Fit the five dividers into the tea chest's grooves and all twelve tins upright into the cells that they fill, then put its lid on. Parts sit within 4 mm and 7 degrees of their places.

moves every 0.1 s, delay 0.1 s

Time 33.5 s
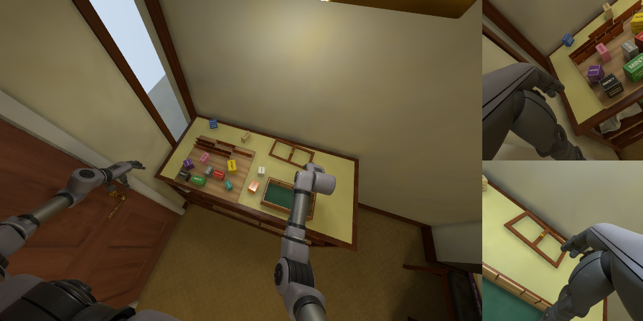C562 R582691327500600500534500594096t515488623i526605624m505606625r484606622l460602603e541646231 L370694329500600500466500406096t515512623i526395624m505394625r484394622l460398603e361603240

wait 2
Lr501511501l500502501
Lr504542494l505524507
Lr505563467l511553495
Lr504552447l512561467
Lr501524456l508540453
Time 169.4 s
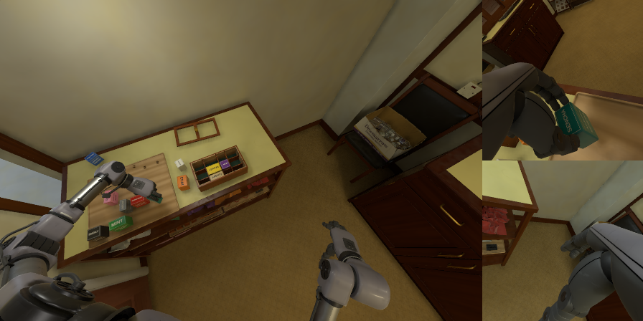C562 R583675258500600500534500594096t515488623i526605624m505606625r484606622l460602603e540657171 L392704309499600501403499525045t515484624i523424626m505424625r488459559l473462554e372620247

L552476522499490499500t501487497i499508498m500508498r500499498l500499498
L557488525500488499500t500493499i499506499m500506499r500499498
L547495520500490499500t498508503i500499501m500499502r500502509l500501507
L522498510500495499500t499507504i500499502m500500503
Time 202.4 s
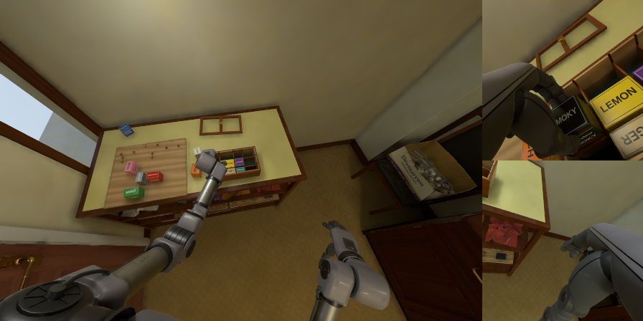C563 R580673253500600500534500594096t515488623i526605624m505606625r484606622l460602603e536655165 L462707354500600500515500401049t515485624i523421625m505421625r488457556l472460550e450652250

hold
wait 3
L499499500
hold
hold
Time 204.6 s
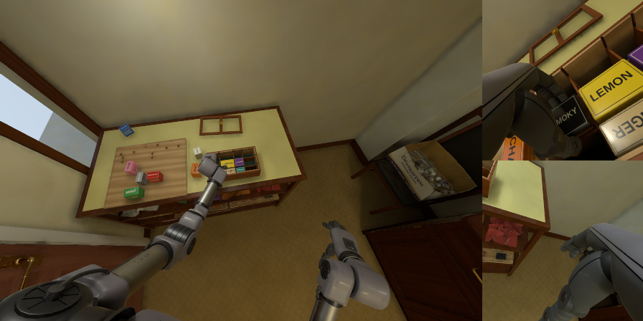C563 R580673253500600500534500594096t515488623i526605624m505606625r484606622l460602603e536655165 L462718354500600500515500401054t515488624i524418625m505419625r488457556l472460550e450651252

L500499500r500501505l500501504
L498491499t500501500r500503506
L495481499t500501500i500499500m500499500r500503507l500501504
L483474497t500504500i500495500m500495500r500501505l500501505
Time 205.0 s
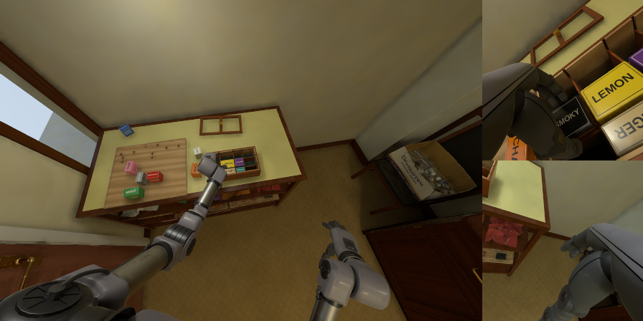C563 R580673252500600500534500594096t515488623i526605624m505606625r484606622l460602603e536655165 L461714354500600500515500401059t515491624i524416625m505416625r489460562l473461554e449651251

L470473495500501500500t500506500i501494500m500493500r500500504
L456480493l500501503
L447487492500501500500l500501502
L442492491500502500500
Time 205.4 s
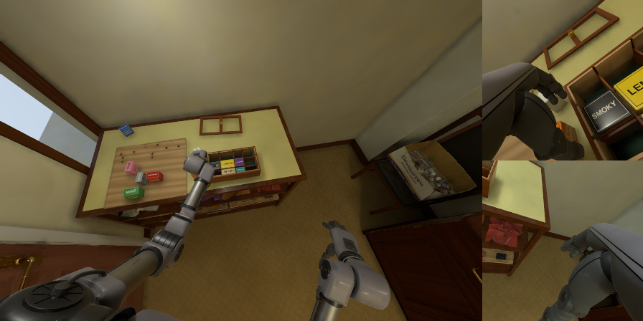C563 R580673253500600500534500594096t515488623i526605624m505606625r484606622l460602603e536655165 L444705351500600501514501401071t515496624i524410625m505410625r489460566l473462559e434654246

L442494490
L442496490499502500500
L442497490
L441498490500502500500
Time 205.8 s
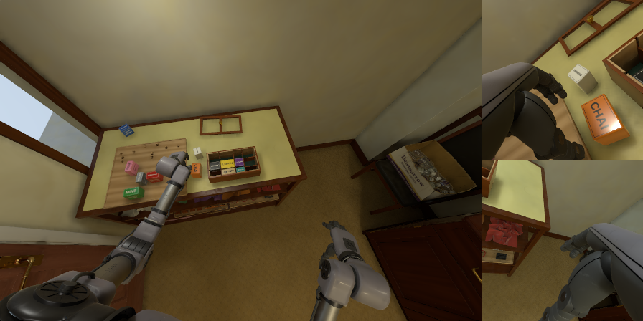C563 R580673253500600500534500594096t515488623i526605624m505606625r484606622l460602603e536655165 L419703347500600500511500401072t515496624i524410625m505409625r489460566l473463560e409650242

L442499490
L442501491500501500500
L442503491500502500500
L441504490
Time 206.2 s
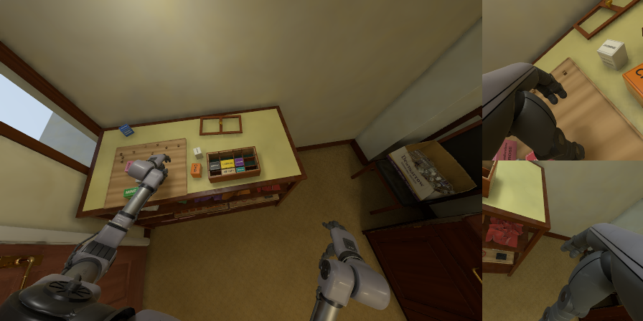C563 R580673253500600500534500594096t515488623i526605624m505606625r484606622l460602603e536655165 L396703343500600500509500400072t515496624i524410625m505409625r489460566l473463560e392642239

L442504490500501500500
L444505491500502500500
L446505491
L453505492500501500500
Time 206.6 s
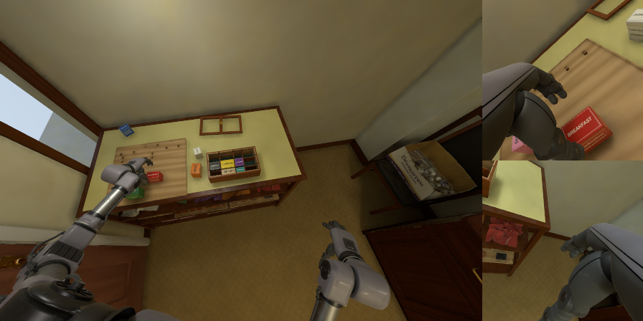C563 R580673253500600500534500594096t515488623i526605624m505606625r484606622l460602603e536655165 L369705339500600500506500400072t515496624i524410625m505409625r489460566l473463560e375627238

L462507493500501500500
L475508496
L487508498
L494505499
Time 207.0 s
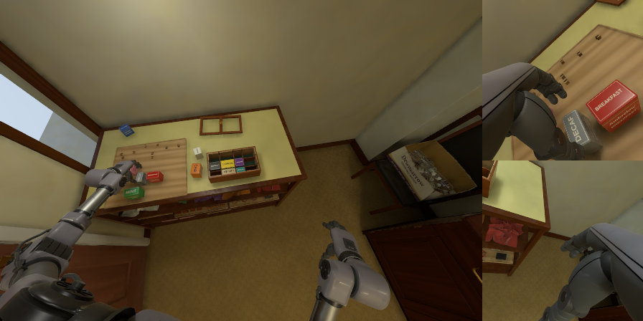C563 R580673253500600500534500594096t515488623i526605624m505606625r484606622l460602603e536655165 L357708337500600500505500400072t515496624i524410625m505409625r489460566l473463560e373625241

L498502500
hold
hold
L500505500
L500509500
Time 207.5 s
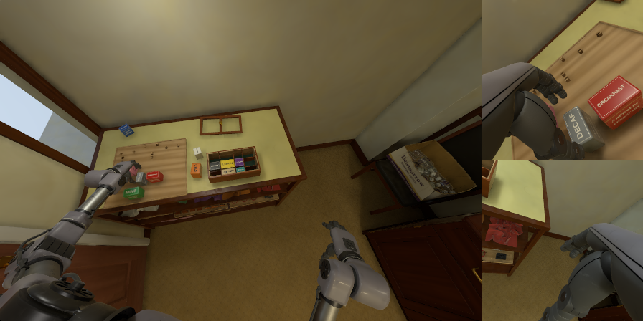C563 R580673253500600500534500594096t515488623i526605624m505606625r484606622l460602603e536655165 L356709337500600500505500400072t515496624i524410625m505409625r489460566l473463560e374625241

L500514500
L500516500t500498500i500502500m500502500
L500515500t500495500i500505500m500505500
L500512500t500495500
